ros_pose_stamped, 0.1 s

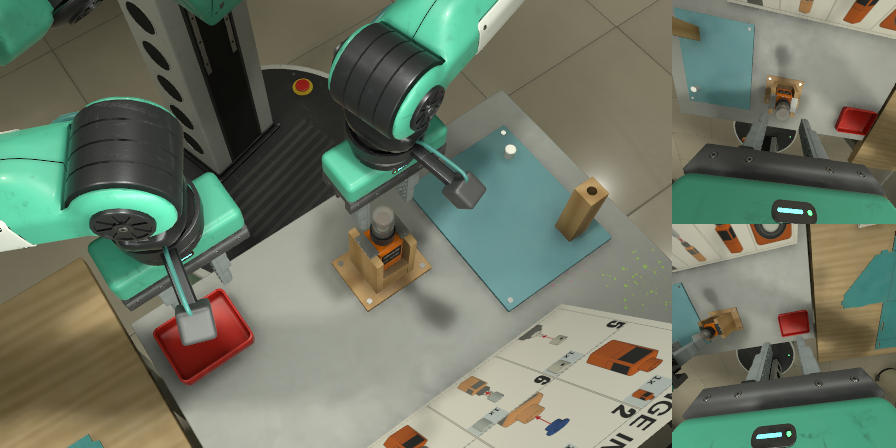R 416 -396 249, 0 1 -100, -25 -97 -1, 36. L 470 -198 181, 0 0 -100, -25 -97 0, 46. Camera 681 -474 856, -31 30 -90, 76 65 -4
right_pose: {position: {x: 0.4156, y: -0.3960, z: 0.2494}, orientation: {x: -0.992, y: 0.127, z: -0.002, w: 0.003}}
right_gripper: {position: 0.0364}
left_pose: {position: {x: 0.4702, y: -0.1984, z: 0.1806}, orientation: {x: 0.992, y: -0.128, z: -0.001, w: 0.000}}
left_gripper: {position: 0.0460}

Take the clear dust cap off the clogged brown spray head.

right_pose: {position: {x: 0.4154, y: -0.3957, z: 0.2494}, orientation: {x: -0.992, y: 0.127, z: -0.002, w: 0.003}}
left_pose: {position: {x: 0.4719, y: -0.1973, z: 0.1589}, orientation: {x: 0.992, y: -0.128, z: -0.001, w: 0.000}}
left_gripper: {position: 0.0420}
